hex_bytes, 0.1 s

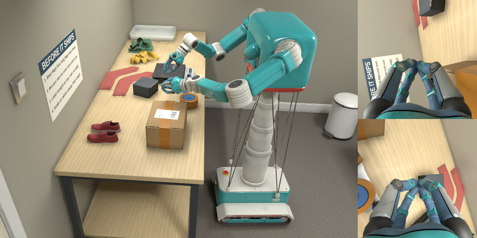R -58 801 1670, -62 75 -23, -36 -1 93, 5, tips 0 -9 123, 6 0 123, 0 9 123, -5 0 121. L -65 799 1494, -77 35 53, 60 66 45, 0, tips 0 6 123, 8 0 124, 0 -6 123, -9 0 124. Base. Camera 997, 1 56 83, 100 -1 0

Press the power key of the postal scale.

802802808800800800FFF8008008008008008008008008008008008007FC7FF807800800800FFF800800800800800800800800800800800800906818786
